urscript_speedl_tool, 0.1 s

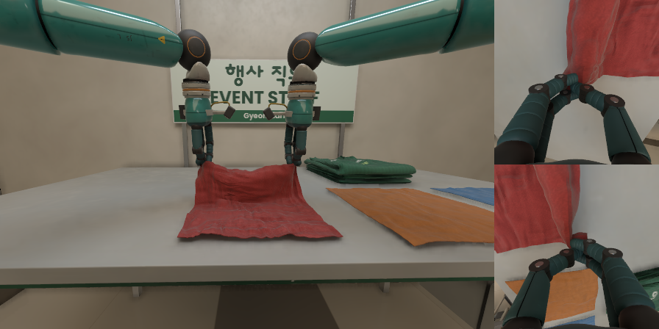R 120 54 416, 0 98 19, 0 -19 98, 0, tips 0 1 141, 12 -1 143, -12 2 144. L -110 52 414, 0 98 20, 0 20 -98, 0, tips 0 -1 141, 12 -4 146, -12 3 142. Base. Head 0 9. Camera 959, 0 15 99, 100 0 0

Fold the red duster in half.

speedl(in_tool([-0.004, -0.089, -0.018, -0.11, 0.00, 0.01]), a=5) # right
rq_move(255) # right
set_thumb([0.000, 0.000, 0.000]) # right
set_index([0.000, 0.000, 0.000]) # right
set_middle([0.000, 0.000, 0.000]) # right
speedl(in_tool([0.002, 0.087, -0.025, 0.11, 0.00, 0.01]), a=5) # left
rq_move(255) # left
set_thumb([0.000, 0.000, 0.000]) # left
set_index([0.000, 0.000, 0.000]) # left
set_middle([0.000, 0.000, 0.000]) # left
set_base([0.000, 0.000, 0.00])
set_head([0.00, 0.00])
